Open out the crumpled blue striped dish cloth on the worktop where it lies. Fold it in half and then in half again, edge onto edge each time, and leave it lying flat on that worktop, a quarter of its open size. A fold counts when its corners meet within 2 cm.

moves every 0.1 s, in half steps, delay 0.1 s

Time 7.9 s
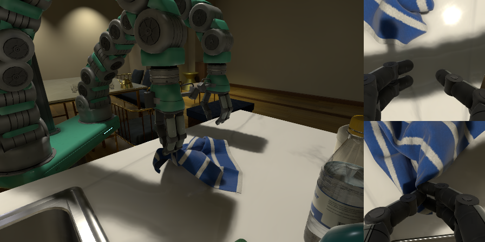C520 R487554354500600499556499417000t500493645i512503646m488504646e437454379 L524557409500600500436500577028t500524645i512478647m488478647e473474443

R430504519502518501500e454486533 L487502462498526499500
R430504517501518503500e454486527 L487502462500526500500
R432502517501518503500e453486524 L487502464500524500500
R434502518500518500500 L487502464500524500500
R435504516501518503500 L486502466500524500500
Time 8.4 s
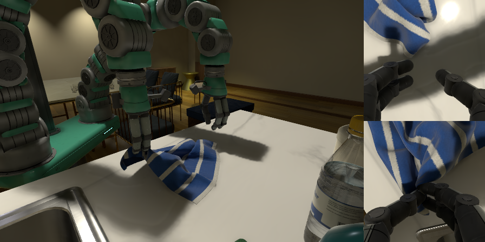C520 R468555359501600500541499409000t500493645i512503646m488504646e421449387 L520557399500600500457500590028t500524645i512478647m488478647e471477436

R440502514501516503500 L487502469500522500500
R454504511501512503500 L489502478500516500500
R471502507 L493500484500510500500
R488498504500504500500
L499498497498502499500
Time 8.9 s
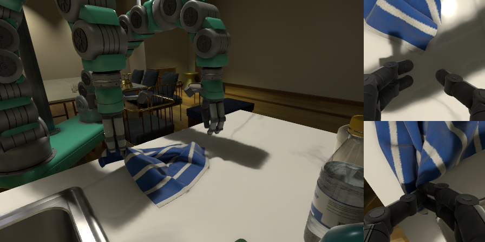C520 R456556361500600500531500405000t500493645i512503646m488504646e414448390 L518558393500600501470499596028t500524645i512478647m488478647e470479433

R500500500
hold
hold
hold
hold
R498512504 L496502498500484500500
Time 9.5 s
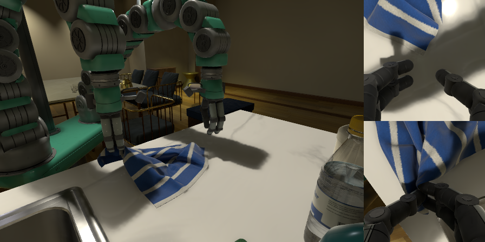C520 R456556361500600500530500405000t500493645i512503646m488504646e414448391 L518558393500600500471500596028t500524645i512478647m488478647e470478433

R496526505 L491502496500466500500
R492544508 L485502494500446500500
R491552511 L483502493500434500500
R490548513 L485504494499438502500
R494534508 L490502494499454502500
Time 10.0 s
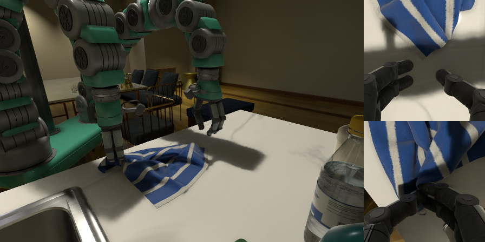C520 R454566364500600500530500405000t500493645i512503646m488504646e417452390 L514558391500600500432500574028t500524645i512478647m488478647e467477432

R496518505 L495502496500474500500
hold
L500500500
L502500501500500500500
L500500500
Rt500515491i500491494m500490494 L498502499500494500500
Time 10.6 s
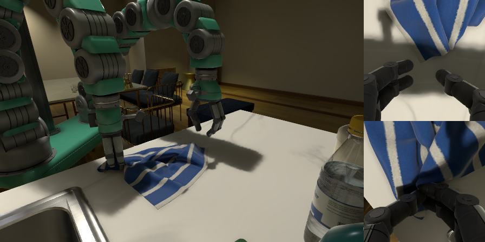C520 R453568364500600500530500405000t500493645i512503646m488504646e417453390 L514559391500600500424500565028t500524645i512478647m488478647e467477431

Rt500497498i500507499m500506499 L496504498500488500500
Rt500485500i500518500m500517500 L496506498500480500500
R500498500t500482501i500520501m500519501 L494508498500474500500
R500496500t500484501 L493510497500470500500
R501490498t500493501i500507501m500507501 L491510496500468500500
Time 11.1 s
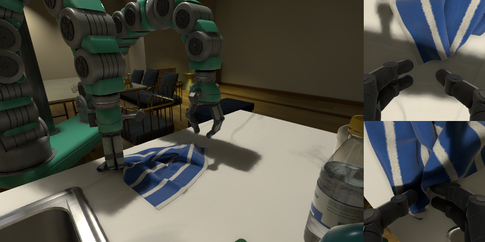C520 R453568364500600500530500405026t500478645i512521647m488521647e417453390 L513560390500600500413500550028t500524645i512478647m488478647e466477431

R501474498i500502500 L489512495500464500500
R503460497500498500500 L489512495500460500500
R511452489500496500500t500501500m500499500 L488514497500460500500
R524454478500492500500 L492512499500466500500
R544470457500482500500 L494508498500478500500
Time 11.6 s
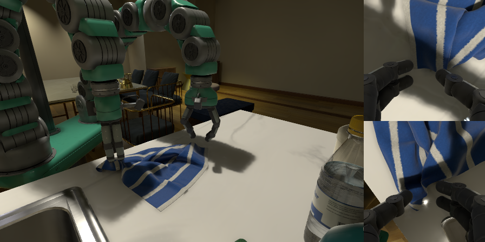C520 R456558362500600500533500406030t500476646i512523647m488523647e415449390 L510563389500600500402500519028t500524645i512478647m488478647e464477430

R559490440500472500500 L499502497500490500500
R574500427500468500500
R574508425500468500500
R573518428500468500500
R565530436498470499500
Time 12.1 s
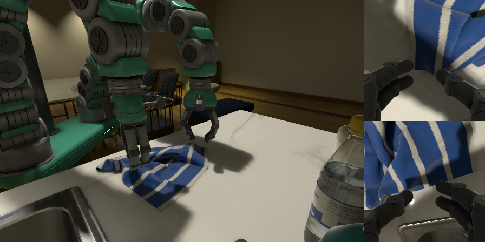C520 R473558345499600501557501418029t500476646i512523647m488522647e429453372 L510564389500600500401500515028t500524645i512478647m488478647e464477430

R548536453499478497500
R532530470499486497500
R517520485
hold
hold
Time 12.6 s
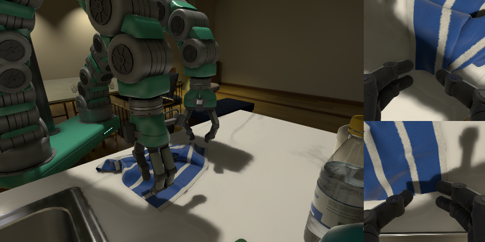C520 R481564337500600500566500425029t500476646i512523647m488522647e436459364 L510564389500600500401500515028t500524645i512478647m488478647e464477430

hold
R505508498500494500500 L500508500
R510518496498488499500 L499518497
R515528495498484499500 L499532497501502498500
R515534495499484497500 L499538497
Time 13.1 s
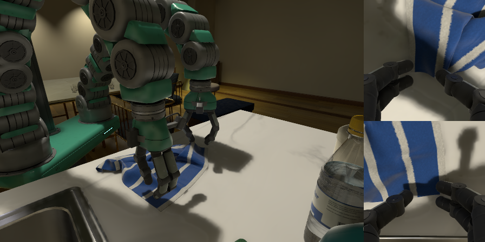C520 R483568337500600499571499429029t500476646i512523647m488522647e438461363 L510567389501600500401501515028t500524645i512478647m488478647e464479429

R510530498 L498532499498502499500
R504522500500496500500 L500522500
R503510499 L500512500
hold
Rm500501500
Lt500500501
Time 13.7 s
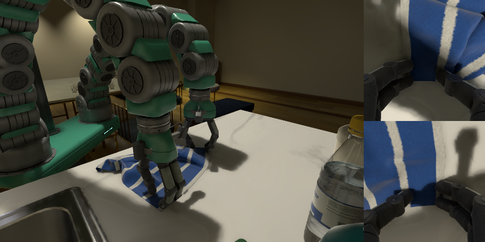C520 R484572336500600499574499433028t500476646i512522646m488522646e440463362 L510571388501600499401501516028t500523645i512478647m488478647e465480429

Rt500503499i500498500m500498500 Lt500498501i500503500m500503500
R499504502t500505500i500496500m500496500 L497508501501500498500t500496501i500505500m500505500
R497504503 L496508500t500496500i500505500m500505500
R494504504t500504500i500496500m500496500 L493508501t500495500i500505500m500505500
R494504504t500505500i500496500m500496500 L493508501t500495500i500505500m500505500
R495504507t500504500 L493508501i500505500m500505500
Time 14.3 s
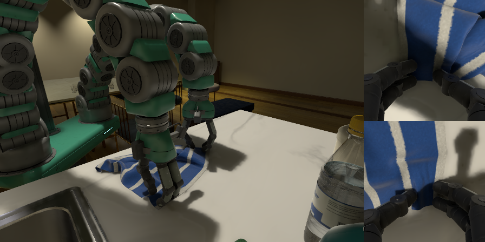C520 R483572337501600499574499433017t500483645i512518646m488517646e440463363 L508571389501600500401501516016t500518645i512484647m488484647e464480429

R495504507t500504501i500497501m500497501 L493508501t500497501i500505500m500505500
R493504506t500504501i500497501m500497501 L492506503t500497501i500505500m500505500
R493504506t500504501i500497501m500497501 L490506502t500497501i500505500m500505500
R494504504500500500500t500505500i500496500m500496500 L493506501t500497501i500505500m500505500
R497504503t500505500i500495500m500495500 L496506500t500498501i500506500m500505500
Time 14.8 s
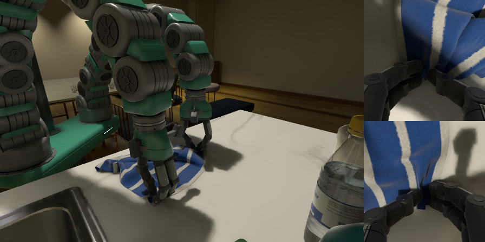C520 R482572338501600499574499433006t500490646i512513646m488512646e438462364 L506572389501600500401501516002t500510644i512491647m488491647e462479429

Rt500505500i500495500m500495500 Lt500498501i500506500m500505500
Rt500505500i500496500m500496500 Lt500502501i500506500m500506500
Rt500505500i500496500m500496500 Li500507499m500506500
R497502501t500506500i500495500m500495500 L498504499t500501501i500502499m500501500
R498488499i500495500 L497490501t500491497i500508496m500507496
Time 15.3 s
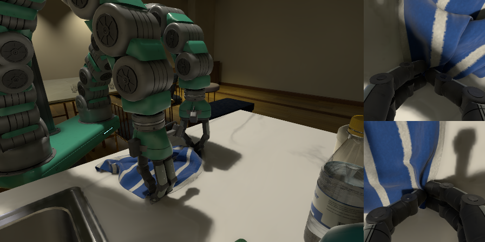C520 R482572339501600499574499433000t500495646i512508647m488508647e438462364 L506571389501600500401502516000t500510645i512496647m488497647e462479429

R500472500t500502499i500494500m500494500 L497472501t500482492i500515492m500513492
R500458500i500493499m500492499 L500456500t500477487i500520489m500517490
R500456500t500505497i500497498m500496498 L500452500
R500470500t500515493i500491495m500491495 L500468500
R500490500t500524487i500485492m500485491 L500488500m500511494
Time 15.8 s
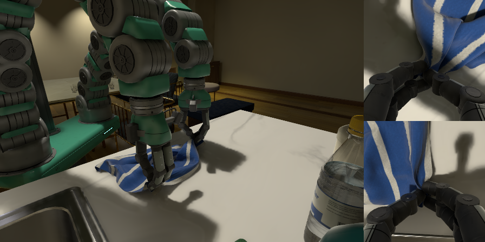C520 R481563339501600499574499433000t500494647i512506647m488506648e435458366 L506563389502600499401502516000t500507644i512495647m488503643e460474430

Rt500529483i500480489m500479488
Rm500479489
Rt500525484i500485492 Lt500480488
hold
hold
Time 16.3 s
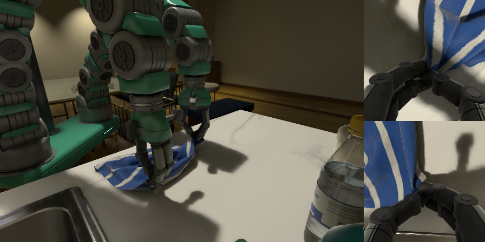C520 R482563339501600499574499433000t500498646i512500645m488507647e435458365 L506563389502600500401502516000t500506644i512496647m488503643e460474430

hold
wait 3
R493492506 L496492505500504500500
R485480515 L493480512500508500500
R470462531500502500500 L487464525500516500500
R459448542500504500500 L485452537502522501500
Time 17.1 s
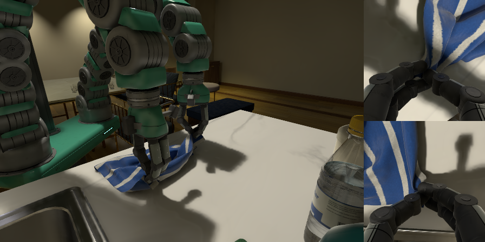C520 R479561341501600499574499433000t500498646i512500645m488507647e434456367 L505560391502600499402502520000t500506644i512496647m488503643e459473431

R452436549500504500500 L482440543502526501500
R448436552502504501500 L480432544499528502500
R447434556502504501500 L480432544499528502500
R446436558501504503500 L480436544502528501500
R446436558501506503500 L478438543502528501500
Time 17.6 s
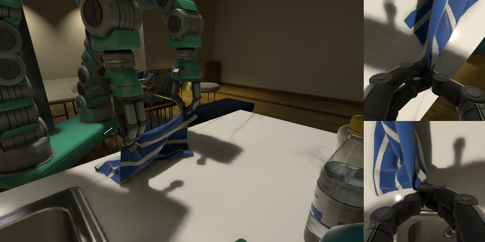C520 R465543355501600499571498430000t500498646i512500645m488507647e415443382 L499542403501600499411501545000t500506644i512496647m488503643e452458443

R447434556 L477438545502526501500
R448436558501504503500 L476440547502526501500
R444438561501504503500 L475440546502526501500
R446442562501504503500 L475442546501524503500
R445444564503504503500 L474446548501524503500
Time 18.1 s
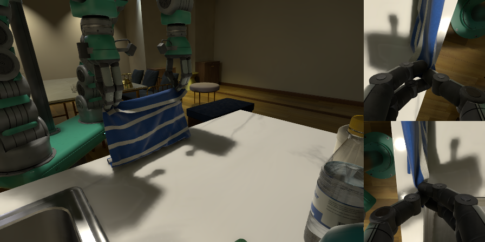C520 R451527370501600499568498427000t500498646i512500645m488507647e396435398 L493527415500600500424501564000t500506644i512496647m488503643e444447453

R445452564503504503500 L470450552502522501500
R444458568 L464456555500518500500
R443472570 L459472559500512500500
R447484565 L456486560502506501500e461472558
R460492550 L464494550e470482546
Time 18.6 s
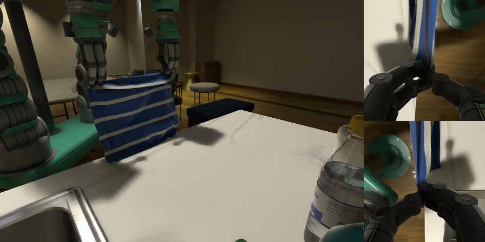C520 R437518387501600500567499426000t500498646i512500645m488507647e380433411 L483518429501600500433501574000t500506644i512496647m488503643e433438467

R475498535 L475498533
R486500518 L488500519
hold
hold
R501500498500502500500
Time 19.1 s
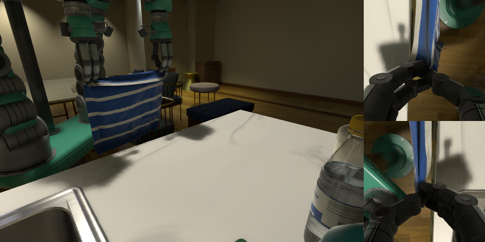C520 R433517392500600500567500426000t500498646i512500645m488507647e376433415 L479517434500600500433500574000t500506644i512496647m488503643e430437471

hold
R500500500500500500500
hold
hold
hold
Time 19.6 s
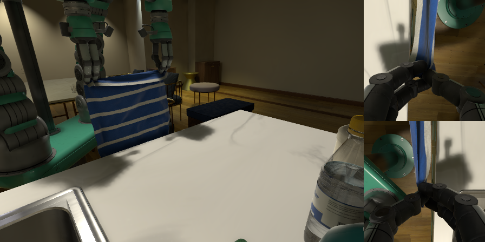C520 R433518392500600500567500425000t500498646i512500645m488507647e376433415 L479517434500600500433500574000t500506644i512496647m488503643e430437471

hold
hold
hold
hold
hold
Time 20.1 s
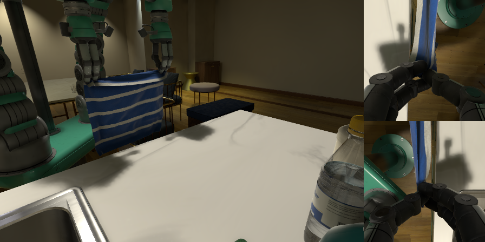C520 R433518392500600500567500425000t500498646i512500645m488507647e376433415 L479517434500600500433500574000t500506644i512496647m488503643e430437471

hold
hold
hold
hold
hold
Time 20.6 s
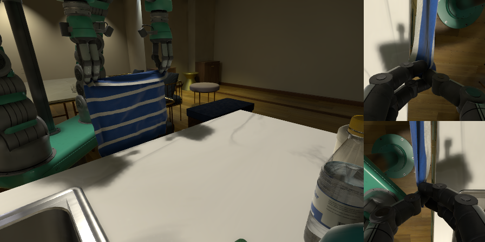C520 R433518392500600500567500425000t500498646i512500645m488507647e376433415 L479517434500600500433500574000t500506644i512496647m488503643e430437471

hold
hold
hold
hold
hold
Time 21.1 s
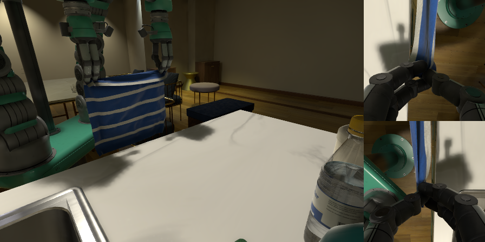C520 R433518392500600500567500425000t500498646i512500645m488507647e376433415 L479517434500600500433500574000t500506644i512496647m488503643e430437471

hold
hold
hold
hold
hold
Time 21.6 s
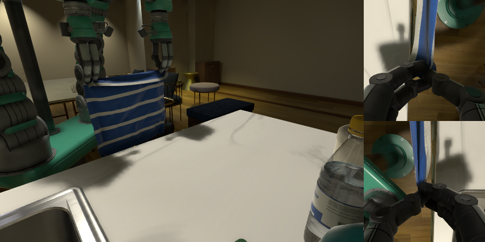C520 R433518392500600500567500425000t500498646i512500645m488507647e376433415 L479517434500600500433500574000t500506644i512496647m488503643e430437471

hold
hold
hold
hold
hold
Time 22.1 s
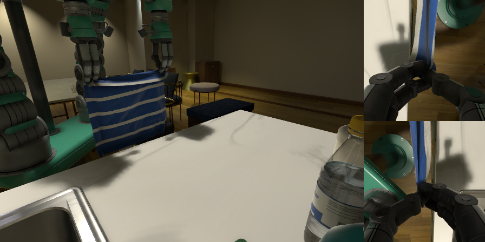C520 R433518392500600500567500425000t500498646i512500645m488507647e376433415 L479517433500600500433500574000t500506644i512496647m488503643e430437471

hold
hold
hold
hold
hold
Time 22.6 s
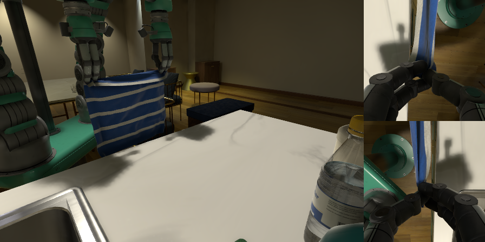C520 R433518392500600500567500425000t500498646i512500645m488507647e376433415 L479517433500600500433500574000t500506644i512496647m488503643e430437471

hold
hold
hold
R509502489 L511502489
R519506475 L523508477
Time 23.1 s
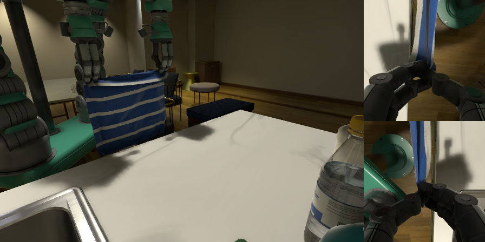C520 R434518391500600500567500425000t500498646i512500645m488507647e377433414 L480517433500600500433500574000t500506644i512496647m488503643e431437470

R535516456 L539518458
R549528440 L551526445
R556540432 L559538436
R559546429 L561546432
R559552429 L561552432
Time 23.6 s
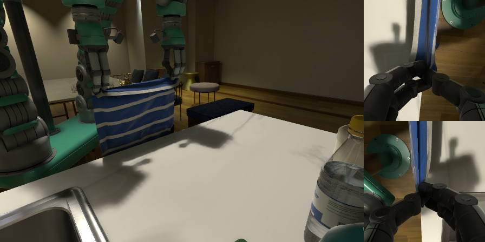C520 R444524379500600500567500426000t500498646i512500645m488507647e388434405 L491524421500600501433499574000t500506644i512496647m488503643e441443460

R557556430 L561552432
R556556432 L560556434
R555560434 L559556436
R555564436 L556564439
R554568438 L553566440
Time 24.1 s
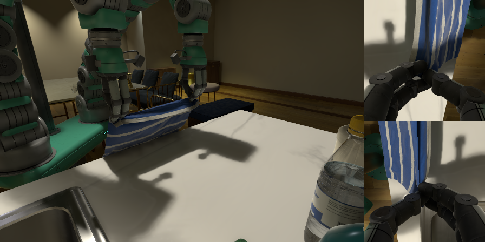C520 R461540360499600501567501425000t500498646i512500645m488507647e412441386 L508540402499600501433499574000t500506644i512496647m488503643e460463440

R550568441 L552570443
R548572442 L552570442
R550568441 L552568442497500497500
R554566438 L554566442493500495500
R553560435 L557560439490500492500
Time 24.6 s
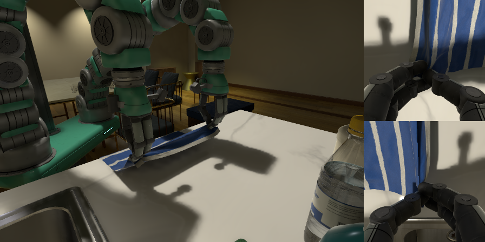C520 R475556345500600501567501425000t500498646i512500645m488507647e429452371 L521557387501600499433501575000t500506644i512496647m488503643e472484427

R553558435 L556554439491500490500
R550550443 L552548443492500488500
R541546452 L545542454491500490500
R527536466 L530534469492500492500
R517530481 L518532483
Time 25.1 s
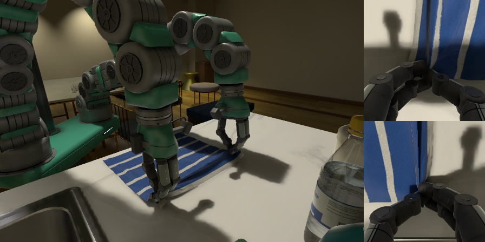C520 R486569332499600501567501425000t500498646i512500645m488507647e441464359 L533570374508599493434510574000t500506644i512496647m488503643e480505419

R508520492 L509514493
R503514497 L505508498
L502504501500500500500
hold
hold
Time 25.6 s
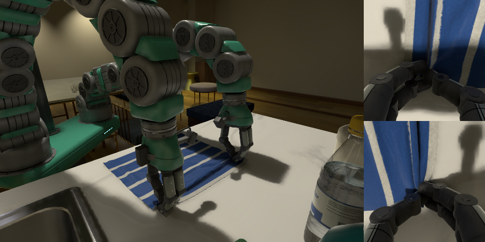C520 R487571331500600500567500425000t500498645i512500645m488507647e443465358 L534572373508599493434511574000t500506644i512496647m488503643e480507419

hold
hold
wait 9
R498504499t500524485i500486492 L503502499
R499504497t500515490i500494496m500486493 Lt500487493i500512493m500503497
R502504496t500496497i500509500m500502497 L504502500499500497500t500503499i500495498m500488502
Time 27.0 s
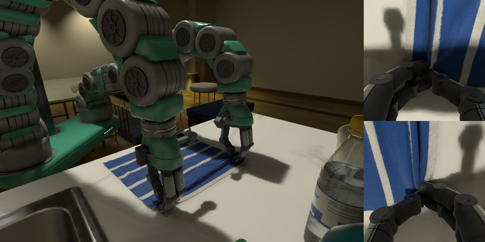C520 R487571331500600500567500425000t500498645i512501645m488507647e442465357 L534572373508599492434511574000t500506644i512496647m488503643e481508419

R502504494t500481499i500521501m500515499 L505502498t500516502i500483500m500480503
R503504493t500481500i500521502m500518500 L508500497t500520502i500481500
R503502493t500479502i500520502m500517501 L506500496499500497500t500518502i500483501m500481502
R503500493t500490501i500509501m500511501 L505504498t500512501i500492500
R502500494i500506501m500508501 L504504495498500499500t500510501
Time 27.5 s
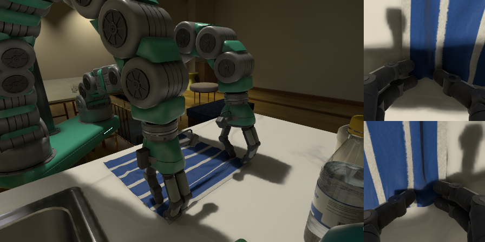C520 R488572329500600500567500426030t500476645i512523646m488523646e443466356 L536571372510599492434513574028t500524645i512477646m488480646e481509418

R502502494i500503501 L506504496498500499500t500507501m500497500
R503502493 L506504496497500497500
R503502493t500502500i500499500m500499500 L506504496t500505502
R502502494t500505499i500496499m500495499 L506504496t500503502
R502500494t500507498i500494499m500493499 L508504497496500498500
